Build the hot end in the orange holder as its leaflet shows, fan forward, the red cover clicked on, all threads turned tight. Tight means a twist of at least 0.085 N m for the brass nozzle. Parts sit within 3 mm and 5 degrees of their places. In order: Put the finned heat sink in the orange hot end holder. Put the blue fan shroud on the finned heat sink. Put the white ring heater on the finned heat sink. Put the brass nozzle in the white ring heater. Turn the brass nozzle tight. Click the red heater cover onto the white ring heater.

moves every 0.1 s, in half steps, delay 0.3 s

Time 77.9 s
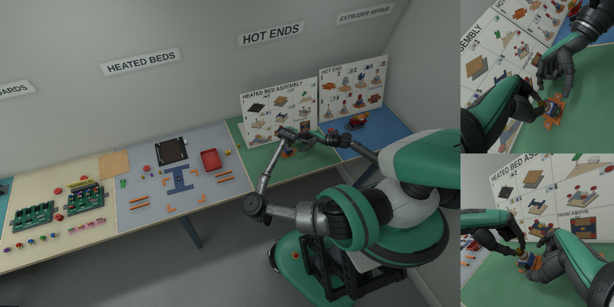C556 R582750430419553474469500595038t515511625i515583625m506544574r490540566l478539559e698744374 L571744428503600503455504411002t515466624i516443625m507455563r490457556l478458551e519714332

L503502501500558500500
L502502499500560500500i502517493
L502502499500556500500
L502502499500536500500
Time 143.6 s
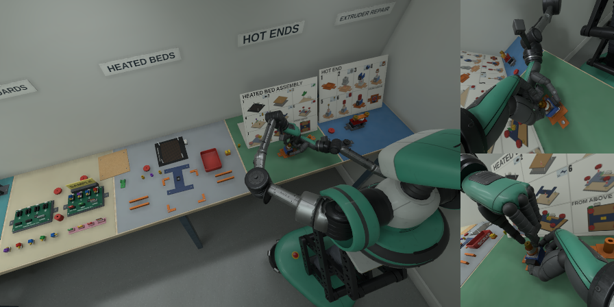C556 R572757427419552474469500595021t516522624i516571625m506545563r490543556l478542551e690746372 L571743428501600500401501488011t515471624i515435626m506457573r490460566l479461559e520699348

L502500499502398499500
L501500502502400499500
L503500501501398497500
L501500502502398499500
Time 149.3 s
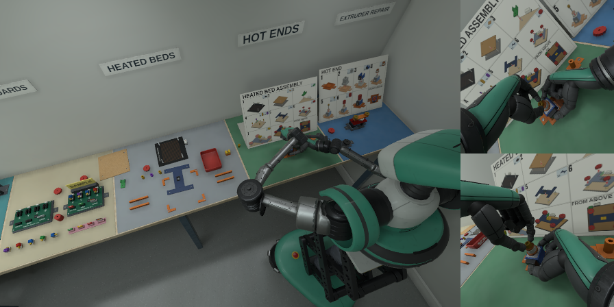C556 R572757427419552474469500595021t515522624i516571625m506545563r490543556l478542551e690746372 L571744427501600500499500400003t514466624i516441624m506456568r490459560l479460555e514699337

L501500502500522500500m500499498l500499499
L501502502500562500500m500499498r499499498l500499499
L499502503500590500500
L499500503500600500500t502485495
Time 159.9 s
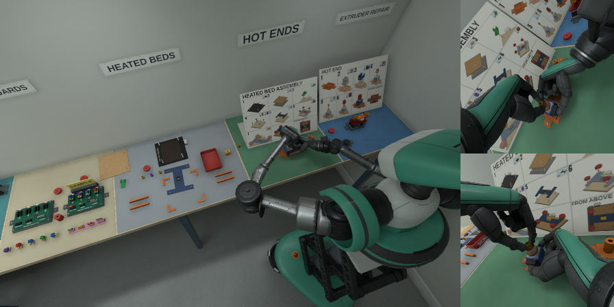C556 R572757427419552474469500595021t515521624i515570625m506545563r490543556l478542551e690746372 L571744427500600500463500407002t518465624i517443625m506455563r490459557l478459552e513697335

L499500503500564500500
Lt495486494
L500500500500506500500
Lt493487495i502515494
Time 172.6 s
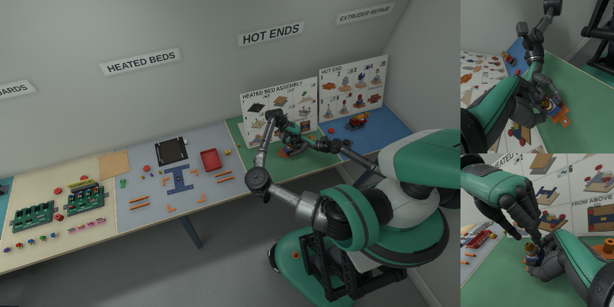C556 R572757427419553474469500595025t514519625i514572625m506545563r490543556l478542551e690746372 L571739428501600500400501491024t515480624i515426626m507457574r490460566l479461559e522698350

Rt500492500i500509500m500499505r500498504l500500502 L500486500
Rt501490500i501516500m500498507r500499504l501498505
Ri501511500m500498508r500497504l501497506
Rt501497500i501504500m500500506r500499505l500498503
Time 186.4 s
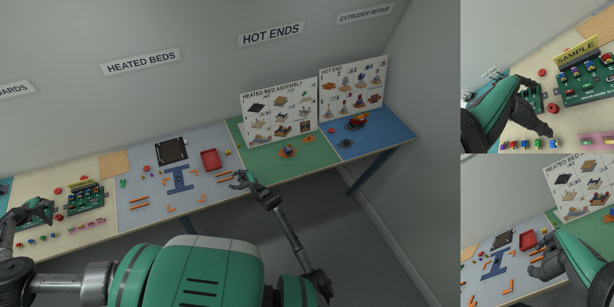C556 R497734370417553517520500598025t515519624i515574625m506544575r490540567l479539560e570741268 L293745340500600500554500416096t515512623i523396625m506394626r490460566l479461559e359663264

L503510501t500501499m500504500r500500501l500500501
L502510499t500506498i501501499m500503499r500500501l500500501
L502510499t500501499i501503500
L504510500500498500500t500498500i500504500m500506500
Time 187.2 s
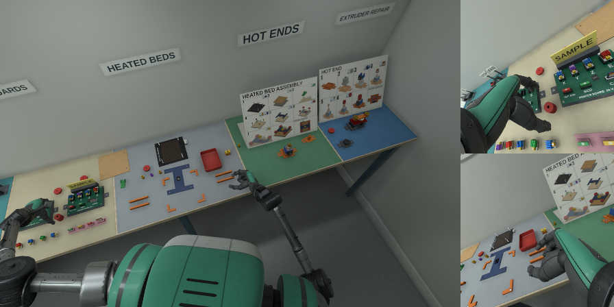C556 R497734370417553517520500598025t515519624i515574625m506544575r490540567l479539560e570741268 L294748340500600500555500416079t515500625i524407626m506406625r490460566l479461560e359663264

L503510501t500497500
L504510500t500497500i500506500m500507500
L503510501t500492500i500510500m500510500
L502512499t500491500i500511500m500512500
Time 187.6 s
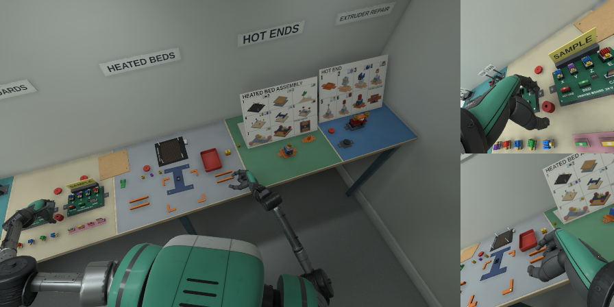C556 R497734370417553517520500598025t515519624i515574625m506544575r490540567l479539560e570741268 L294750340500600500555500416064t515492625i524412626m506413625r490460566l479461560e359664265

L502514499t500491500i500506500m500505500
L502520499t500497500i500505500m500504500
L502524499t500497500
L500528500t500493498i500505499m500505499r500500499l500500499
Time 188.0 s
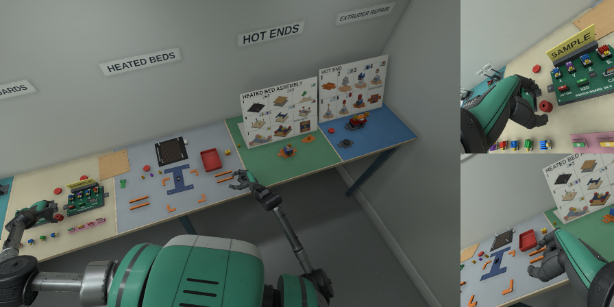C556 R497734370417553517520500598025t515519624i515574625m506544575r490540567l479539560e570741268 L295753340500600500555500416044t515483625i524424626m506425625r490460566l479461560e359665265

L500522500t501480495i499511498m500511497r500500497l500500498
L500514500t500496499i500503499m500502499r499500500l501500500
Lt501487498i499507499m500506499r500500499l500500499
Lt500498500i500501500m500501500r500500501l500500501
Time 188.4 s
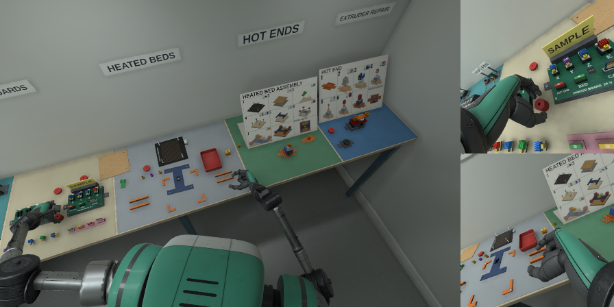C556 R497734370417553517520500598025t515519624i515574625m506544575r490540567l479539560e570741268 L295758340500600500555500416030t515474623i524430625m506430624r490460565l478461559e358668266

Lt502482495i499509498m500509498r500500498l500500499
Lt503470487i498516495m499516494r500500497l501500497
Lt503468485i498518494m499517493l501499497
Lt503467485i498519494m500519493r500500497
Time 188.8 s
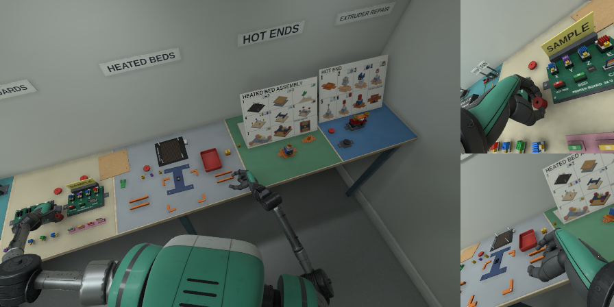C556 R497734370417553517520500598025t515519624i515574625m506544575r490540567l479539560e570741268 L295759340500600500555500416022t516469623i523433624m506432624r490460565l478461559e358668267

Li498520494r500500497l501499498
L500492500t503467484m500519492l500500498
L500482500i497518494r500499497l500500498
L500466500
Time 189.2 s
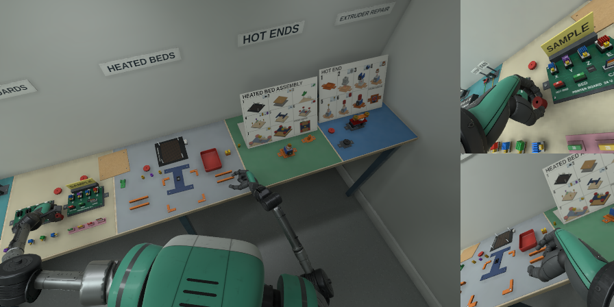C556 R497734370417553517520500598025t515519624i515574625m506544575r490540567l479539560e570741268 L295759340500600500555500416019t516468623i524435625m507434624r490460561l479460555e358668267

L499450498r500499498l500499498
L499430498
L502420499r500499498l500499498
L502418499
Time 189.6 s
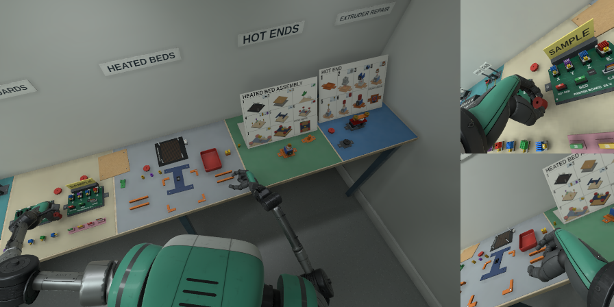C556 R497734370417553517520500598025t515519624i515574625m506544575r490540567l479539560e570741268 L295754340500600500555500416019t516468623i524435625m506434624r490459558l479460553e358666266

L502426499
L500442500i497518493r499499499
L500460500
L500480500500500500500
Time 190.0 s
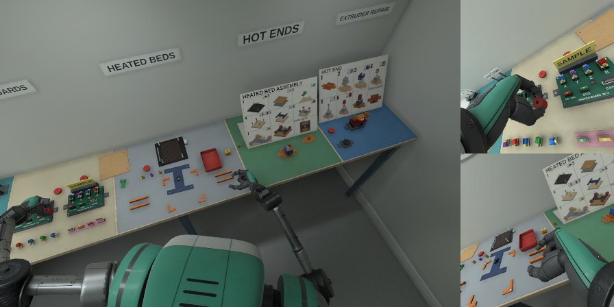C556 R497734370417553517520500598025t515519624i515574625m506544575r490540567l479539560e570741268 L295739339500600500555500416019t516468623i524435625m506434624r490458556l478459551e360659262

hold
hold
hold
B502497500
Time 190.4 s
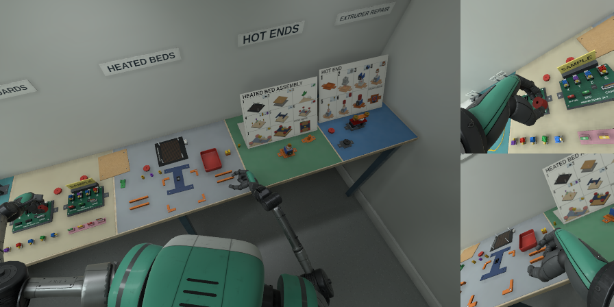C556 R497734370417553517520500598025t515519624i515574625m506544575r490540567l479539560e570741268 L295732339500600500555500416019t516468623i524435625m506434624r490458556l478459551e361656260

B509490500
B518479500
B527468499
B534460499
B540454499
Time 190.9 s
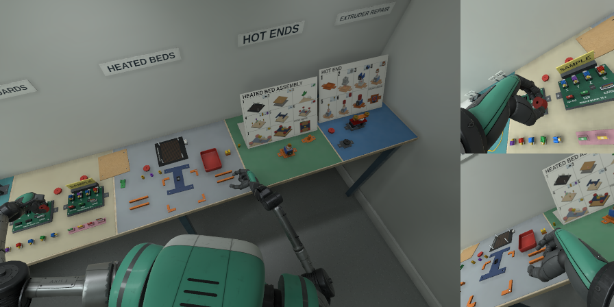C556 R499734371417553518520499598025t515519624i515574625m506544575r490540567l479539560e572741269 L297732340500600501555500416019t516468623i524435625m506434624r490458556l478459551e363656261

L504496503 B542451500
B541452499
B538456499
B533462499
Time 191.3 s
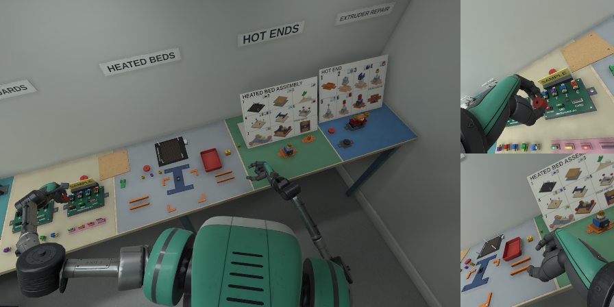C556 R520734382417553518521500598025t515519624i515574625m506544575r490540567l479539560e589741278 L318732352500600500555500416019t516468623i524435625m506434624r490458556l478459551e380656271

B525471500
B516482500
hold
hold
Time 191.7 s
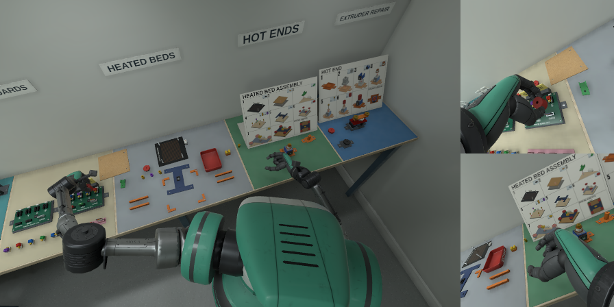C556 R541734394417553518521500598025t515519624i515574625m506544575r490540567l479539560e611741290 L339731364500600500555500416019t516468623i524435625m506434624r490458556l478459551e402656283

hold
hold
hold
hold
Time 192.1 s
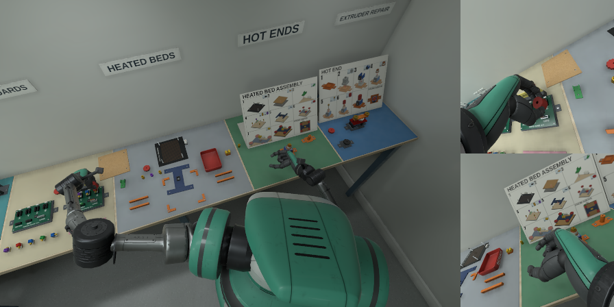C556 R543734395417553518521500598025t515519624i515574625m506544575r490540567l479539560e616741293 L341732365500600500555500416019t516468623i524435625m506434624r490458556l478459551e407656286

hold
hold
hold
hold
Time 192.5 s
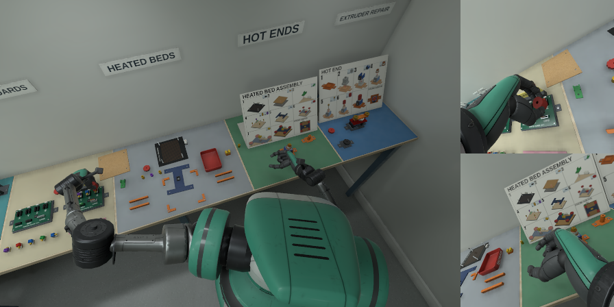C556 R544734396417553518521500598025t515519624i515574625m506544575r490540567l479539560e616741293 L342732366500600500555500416019t516468623i524435625m506434624r490458556l478459551e407656286

hold
hold
Le496516488
L499500498e493528481
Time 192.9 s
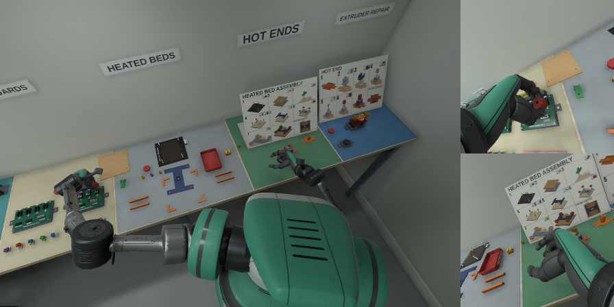C556 R543734395417553518521500598025t515519624i515574625m506544575r490540567l479539560e616741293 L341732366500600500555500416019t516468623i524435625m506434624r490458556l478459551e407656286

Le493532481
L499500498e495530485
Le495532485
R503498501 L503500501e495528487
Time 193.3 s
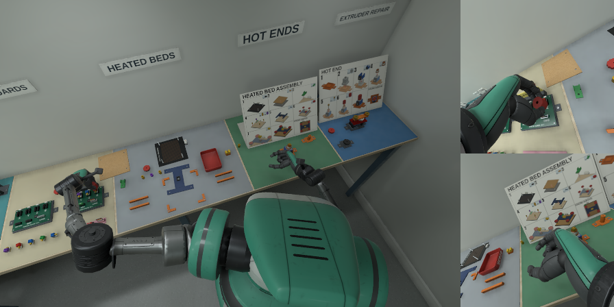C556 R543734396417553518521500598025t515519624i515574625m506544575r490540567l479539560e616741293 L341732366500600500554500416019t516468623i524435625m506434624r490458556l478459551e406659284

R509498504503498496500 L513500503e500512487
R519500511504496491500 L530500507500504500500
R534498519505494484500 L552498514500506500500
R549496527508492476500 L573498521500508500500
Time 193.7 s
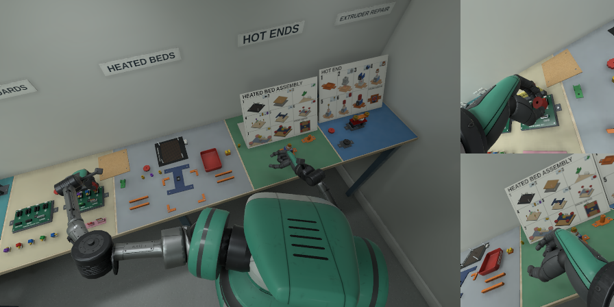C556 R544734396417554518520499598025t515519624i515574625m506544575r490540567l479539560e616740293 L342732366500600500554500416019t516468623i524435625m506434624r490458556l478459551e405665280

R562496534510488470500 L594500526500512500500
R569496539511484468500 L607500529500514500500
R573496542510482466500 L612500531500514500500t502467484m500519491r500499500
R573494542510482466500 L612500531499514498500
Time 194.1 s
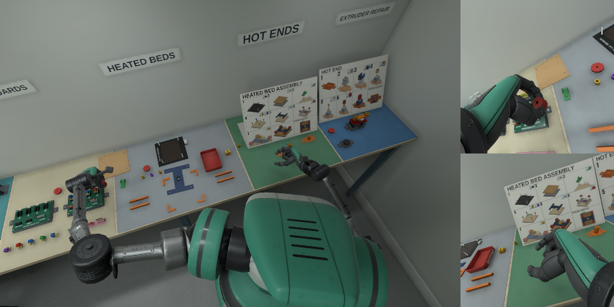C556 R551734400424563517515492599025t515519624i515574625m506544575r490540567l479539560e620737296 L353732369500600500551500414019t516468623i524435625m506434624r490458556l478459551e406662278

R570496541510482466500 L611500529499514498500
R570496541507482465500 L612502531500514500500
R570496541507480465500 L612502531500512500500
R572494540505480466500 L612500531499512498500
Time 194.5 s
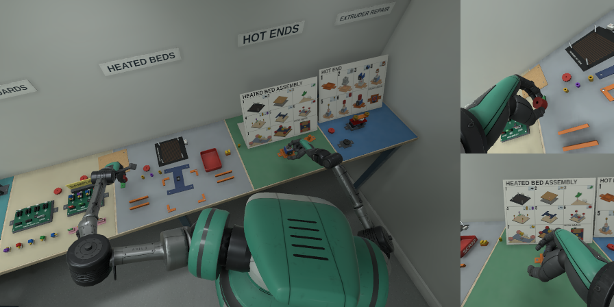C556 R567734408439578513500484599025t515519624i515574625m506544575r490540567l479539560e628728303 L376732375500600500542500409019t515469623i524436625m507434624r490457556l478459551e409656276

R570498541505478466500 L612500531499514498500
R570498541503478467500 L610500532502514499500e491514522
R570498541502478468500 L610502532502514499500
R570496541501478466500 L611500529502514499500t505466484
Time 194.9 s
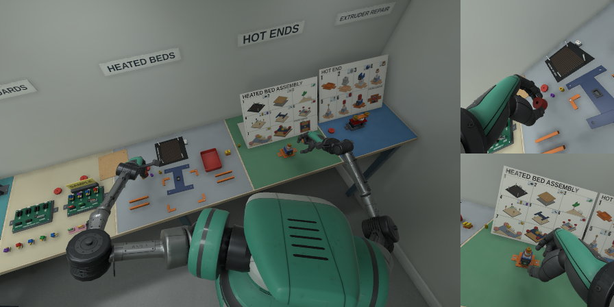C556 R582734416458590509481482597025t515519624i515574625m506544575r490540567l479539560e630719310 L399732381500600500533500406019t514469623i524436625m507434624r490457556l478459551e409653278

R570496541501476466500 L611502529499514498500
R567498540499476467500 L612502531499514498500
R561498536496478471500 L612502531499514498500
R554498531496482475500 L611502529500512500500
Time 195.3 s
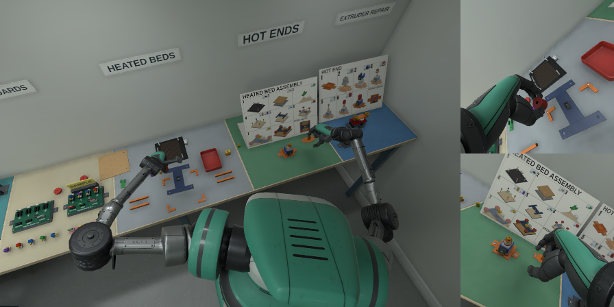C556 R597734425478597504462487592025t515519624i515574625m506544575r490540567l479539560e628710319 L422732387500600501524501403019t515469623i524436625m507434624r490457556l478459551e407656284

R538498521497488481500 L611500529500512500500
R524500512500494487500 L612500531502514499500
R513500507 L612500531502514499500
R505500502 L611502529500514500500
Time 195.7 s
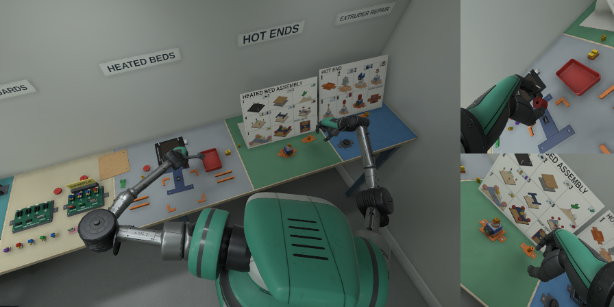C556 R610734432497600500447499585025t515519624i515574625m506544575r490540567l479539560e621697331 L448733394500600500514500401019t515469623i524436625m507434624r490457556l478459551e404666300

R502498499500500500500 L611502529500512500500
L611502529500512500500
L612500531500514500500e550570589
L614500530499514498500
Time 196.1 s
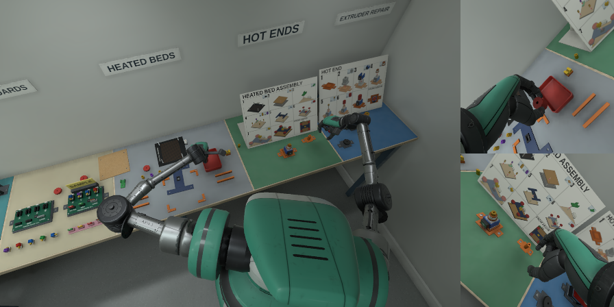C556 R612734433500600500446500584025t515519624i515574625m506544575r490540567l479539560e620696332 L471733400500600500504500400019t515469623i524436625m507434624r490457556l478459551e408682318

R500500500 L613500528500514500500
L613502528500514500500
L613502528502514499500
L611500529502514499500
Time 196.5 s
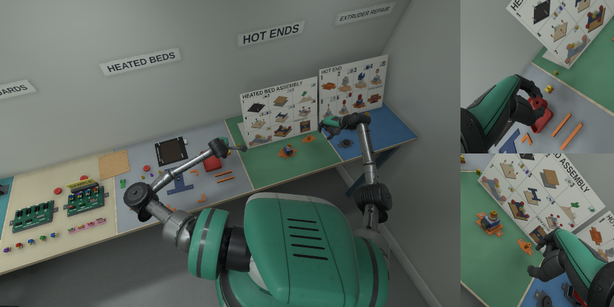C556 R612733433500600500446500584025t515519624i515574625m506544575r490540567l479539560e620695332 L491733406500600500495500400019t515469623i524436625m507434624r490457556l478459551e416693332

L611502529502512499500e586518559
L611500529502512499500
L611500529500514500500
L611500529500514500500
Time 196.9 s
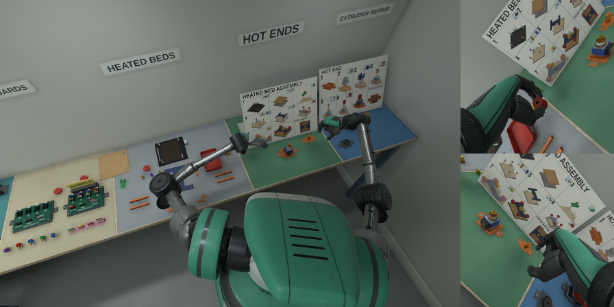C556 R612734433500600500446500584025t515519624i515574625m506544575r490540567l479539560e620695332 L514733412500600500485500401019t515469623i524436625m507434624r490457556l478459551e433702347

L611500529502514499500
L611502529502512499500
L611500529501512497500
L608502528501514497500e598480517
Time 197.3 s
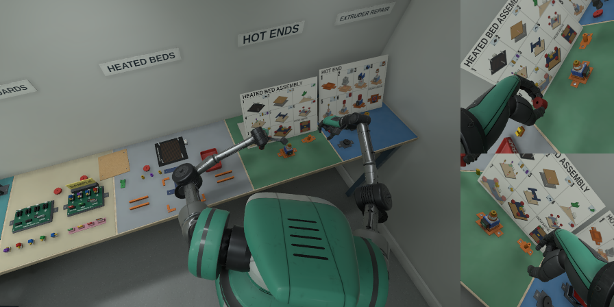C556 R612734433500600500446500584025t515519624i515574625m506544575r490540567l479539560e620696332 L537733418499600499476499403019t515469623i524436625m507434624r490457556l478459551e452703357

L599506526502512499500
L584510525502510499500t506466484
L563516517502508499500
L540518513
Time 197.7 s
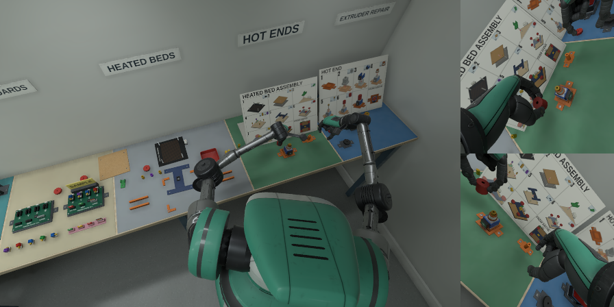C556 R612734433500600500446500584025t515519624i515574625m506544575r490540567l479539560e620695332 L561734424499600500466499406019t515469623i524436625m507434624r490457556l478459551e478700363

L517516507501502497500
L504512503
L498508501
hold
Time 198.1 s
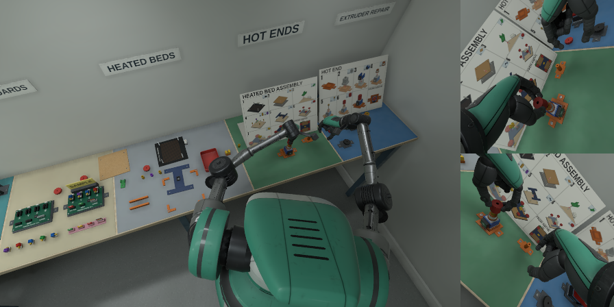C556 R612734433500600500446500584025t515519624i515574625m506544575r490540567l479539560e620695332 L571737427499600500463500407019t518469623i524435625m507435624r490457556l478459551e488699362

Lt502466484
hold
L499500498
L497504495502500499500
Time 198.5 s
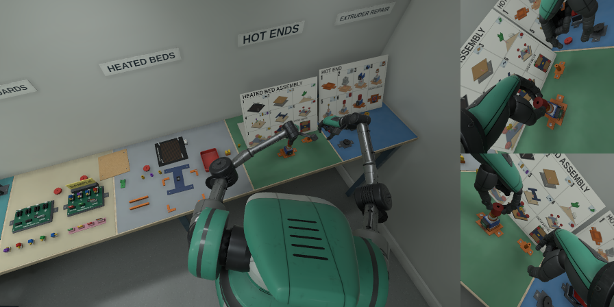C556 R612734433500600500446500584025t515519624i515574625m506544575r490540567l479539560e620695332 L571738427500600500463500407019t518469623i524435625m507435624r490457556l478459551e488700362

L497508490
L498510492501500497500
L498508496501500497500
L499508498
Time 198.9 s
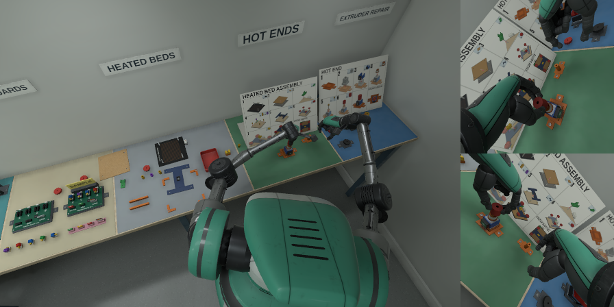C556 R612734433500600500446500584025t515519624i515574625m506544575r490540567l479539560e620695332 L571739426501600501463501407019t517469623i524435625m507435624r490457556l478459551e487701362

L499508498
L499508498
L500506500
Lt501466484
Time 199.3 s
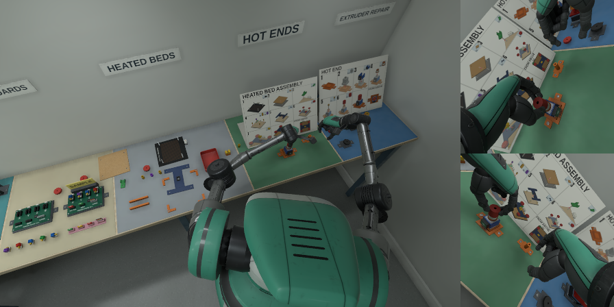C556 R612734433500600500446500584025t515519624i515574625m506544575r490540567l479539560e620695332 L571741426502600501463502407019t517469623i524435625m507435624r490457556l478459551e486702361

hold
hold
hold
L500500500
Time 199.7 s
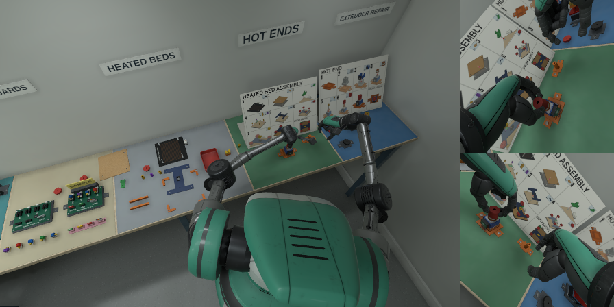C556 R612734433500600500446500584025t515519624i515574625m506544575r490540567l479539560e620695332 L571742426502600501463502407019t516469623i524436625m507434624r490457556l478459551e486703361

L499502498
L499506498
L501510497
L502514499501500502500
L502514499
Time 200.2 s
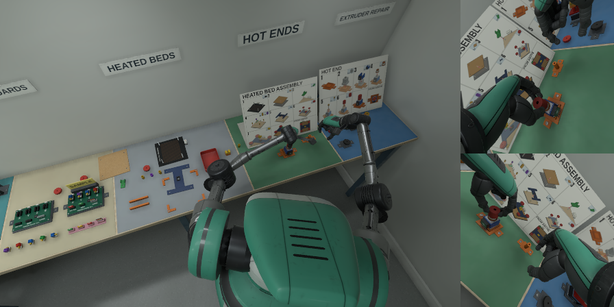C556 R612734433500600500446500584025t515519624i515574625m506544575r490540567l479539560e620695332 L571742426502600501463502407019t516469623i524436625m507434624r490457556l478459551e486703361

L500512500
L499514498
L499518498
L500522500
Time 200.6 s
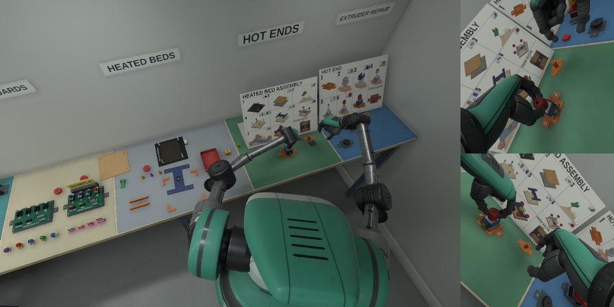C556 R612734433500600500446500584025t515519624i515574625m506544575r490540567l479539560e620695332 L571744426501600502463502407019t516469623i524436625m507434624r490457556l478459551e486704361

L498526501
L497530499
L497534499t505465483m499517493
L498536501
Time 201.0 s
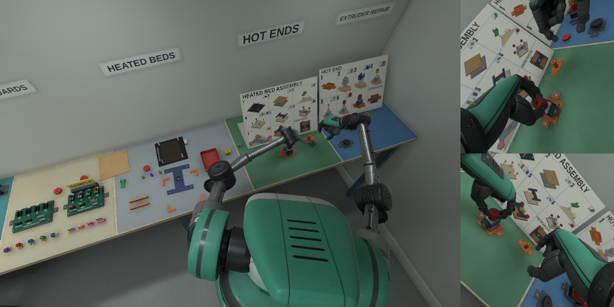C556 R612733432500600500446500584025t515519624i515574625m506544575r490540567l479539560e620695332 L571745426502600502463503407019t515469623i524436624m507435624r490457556l478459551e486704360

L498534501
hold
hold
hold
